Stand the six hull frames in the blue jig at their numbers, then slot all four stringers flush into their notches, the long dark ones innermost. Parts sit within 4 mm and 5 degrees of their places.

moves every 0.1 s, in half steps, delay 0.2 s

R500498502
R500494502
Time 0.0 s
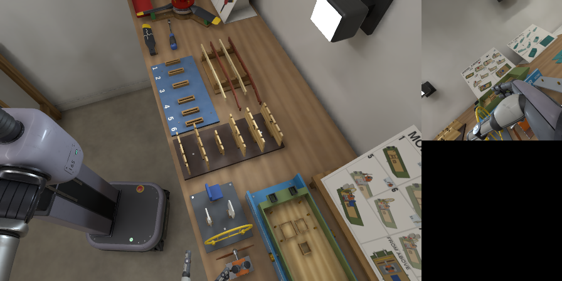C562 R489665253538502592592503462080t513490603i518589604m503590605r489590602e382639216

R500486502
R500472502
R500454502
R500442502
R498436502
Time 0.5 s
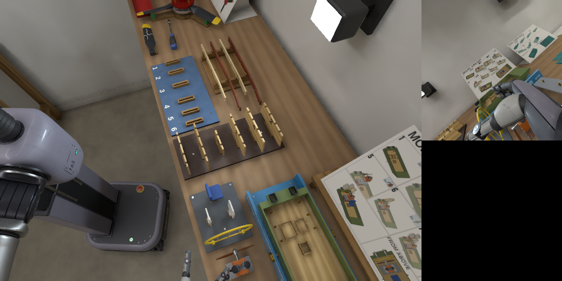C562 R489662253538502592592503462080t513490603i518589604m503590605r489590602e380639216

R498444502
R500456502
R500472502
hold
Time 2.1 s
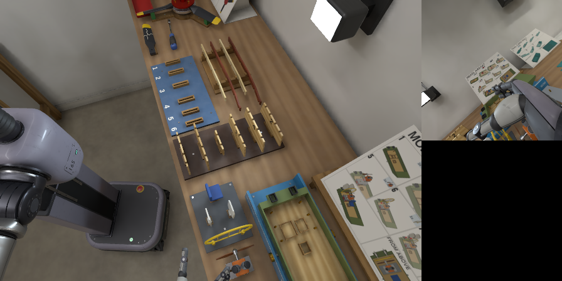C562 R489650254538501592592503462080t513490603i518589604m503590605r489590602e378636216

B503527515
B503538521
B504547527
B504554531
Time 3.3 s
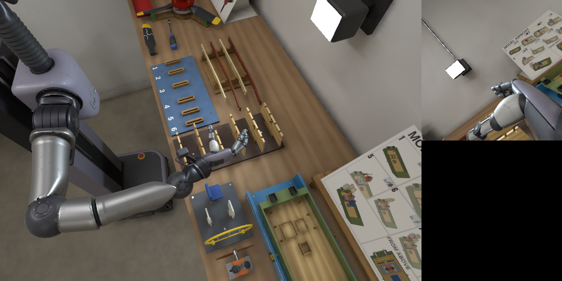C562 R504650348515502599599503485080t513490603i518589604m503590605r489590602e406636289

B505550529
B504541524
B503532519
B502522513
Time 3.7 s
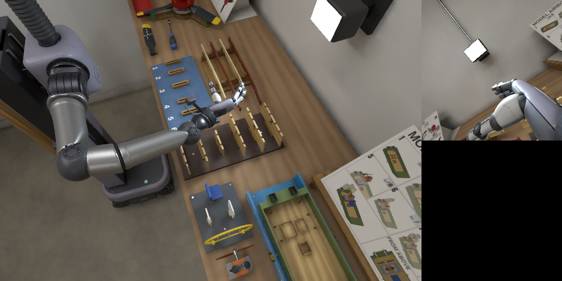C562 R503650385506502600600503494080t513490603i518589604m503590605r489590602e412636315

B501511506
hold
hold
hold
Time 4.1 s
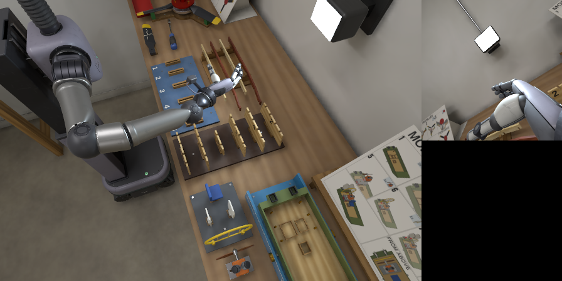C562 R502650398502502600600503498080t513490603i518589604m503590605r489590602e413636322

hold
hold
hold
hold
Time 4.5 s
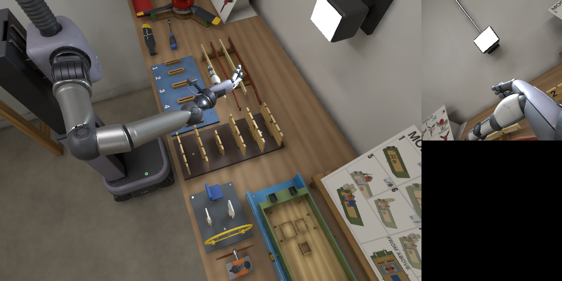C562 R502650397502501600600503498080t513490603i518589604m503590605r489590602e412636322

hold
hold
R498498504496498498500
R498498504491496493500e504498502
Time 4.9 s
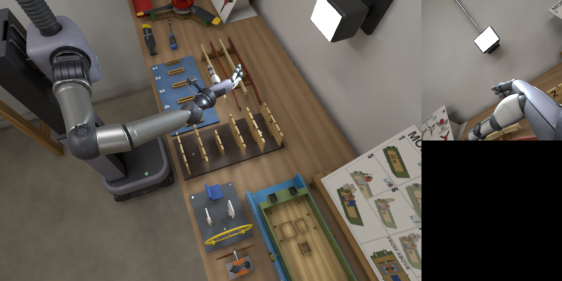C562 R502650397502501600600503498080t513490603i518589604m503590605r489590602e412636322

R498498502485492489500e504496502
R498500502479488486500e508496505
R498504500471484486500e511492507
R500510500463482485500e511494507
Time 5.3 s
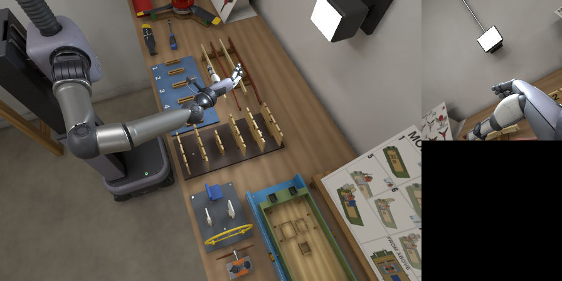C562 R502650397499509600600498501080t513490603i518589604m503590605r489590602e413635323

R502518494457482484500e515492509
R505528488451482486500e513492509
R510536481445484487500e517490511
R516542471441488491500e517494511
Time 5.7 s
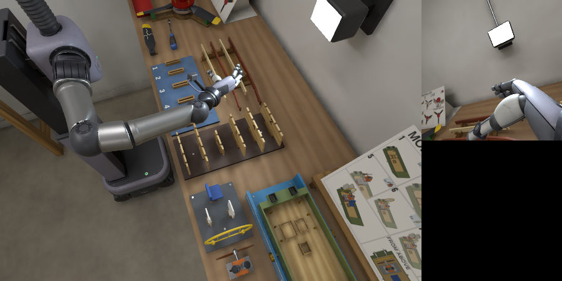C562 R502654396490532594599491513080t513490603i518589604m503590605r489590602e415634324

R523546462438494495500e521492514
R528548452438500497500e521494514
R533544444440504499500e519496514
R535540441444508499500e521498514
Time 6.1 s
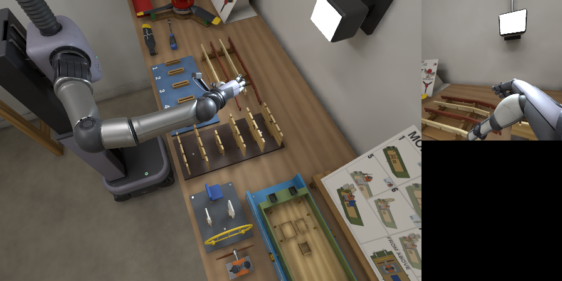C562 R506663389487563577597494521080t513490603i518589604m503590605r489590602e418632326

R535534439448512500500e517500511
R531526442454514498500e513500509
R526518450462514499500e509502507
R519512459472510500500e509502507
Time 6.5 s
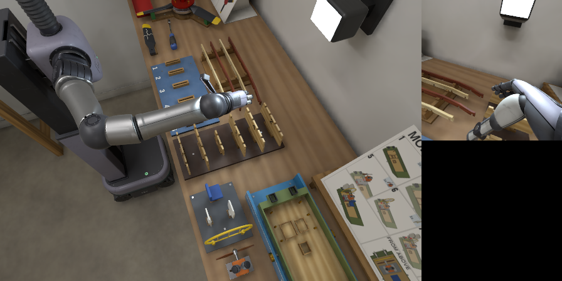C562 R512670378491583554599500517080t513490603i518589604m503590605r489590602e421632328

R514506473482508501500e506502504
R507502487490504499500
R502500496
hold
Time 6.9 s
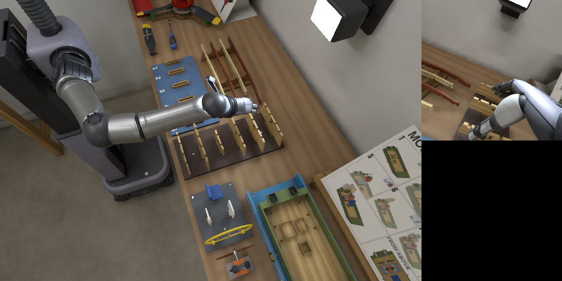C562 R515672372493590543599502511080t513490603i518589604m503590605r489590602e423632329

hold
R498498502496500500500t500501501i500499501m500498500r500498500
R498498500492498497500t500510501i500490501m500490500r500490500
R496500500484496497500t500511501i500488501m500488500r500488500
R494502498476492494500t500514501i500489500m500488500r500489500
